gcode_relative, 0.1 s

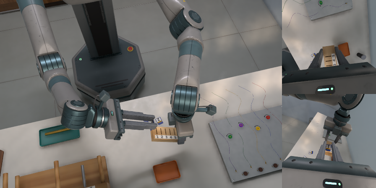R 792 126 223, 15 87 -47, 96 -2 26, 23. L 833 226 126, 13 4 -99, 98 -14 13, 49. Camera 1028 43 974, -42 9 -90, 24 97 -1

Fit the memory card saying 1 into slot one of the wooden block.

T1 G91 G1 X1.7 Y0.6 Z-7.7 A0.8 B0.3 C-0.5 S1.5
T2 G91 G1 X0.1 Y0.8 Z-0.7 A-0.2 B-0.2 C-0.1 S39.3
